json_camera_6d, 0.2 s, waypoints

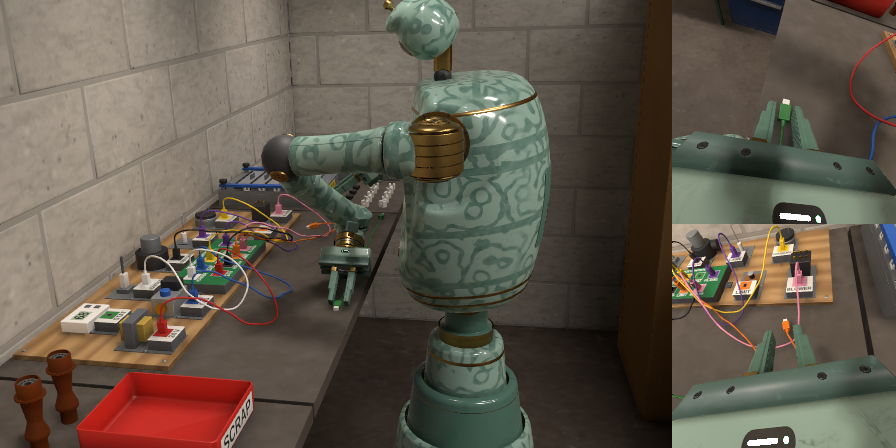R 7 -96 2031, -79 59 15, -4 -30 95, 26. L 7 159 1536, -16 80 -58, -98 -4 21, 23. Base. Camera 641, -4 -95 -31
{"right": {"position": [0.007, -0.096, 2.031], "rotation": [-0.608, -0.748, -0.266, -0.043, -0.303, 0.952], "gripper": 0.026}, "left": {"position": [0.007, 0.159, 1.536], "rotation": [-0.141, -0.600, -0.788, -0.977, -0.043, 0.207], "gripper": 0.023}, "base": [0.000, 0.000, 0.000]}

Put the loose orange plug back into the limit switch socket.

{"right": {"position": [0.004, -0.090, 2.032], "rotation": [-0.618, -0.741, -0.261, -0.043, -0.300, 0.953], "gripper": 0.026}, "left": {"position": [0.007, 0.159, 1.536], "rotation": [-0.141, -0.600, -0.788, -0.977, -0.042, 0.207], "gripper": 0.023}, "base": [0.000, 0.000, 0.000]}
